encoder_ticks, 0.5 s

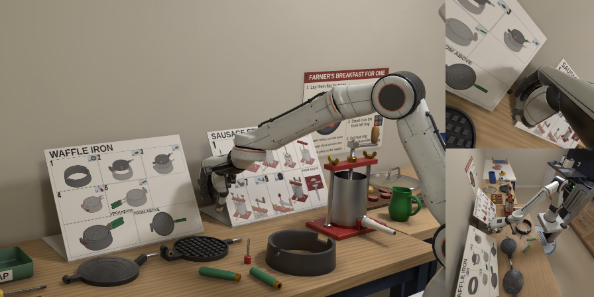R joints -22 24 97 -79 35 73, 768 168 87, 25 -16 -95, 95 -12 27, 32, tips 21 40 177, 34 93 178, 9 93 178, -14 57 94, -31 56 85. Torso joints 445. Base. Camera -680 1251 691, 77 -59 -24, -60 -80 4
1802,2320,3156,1151,2446,2878,32,21,40,177,34,93,178,9,93,178,-14,57,94,-31,56,85,445,0,0,2048

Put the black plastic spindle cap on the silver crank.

1805,2374,3096,1170,2444,2861,32,21,39,176,33,94,178,9,93,179,-14,57,94,-30,56,85,445,0,0,2048
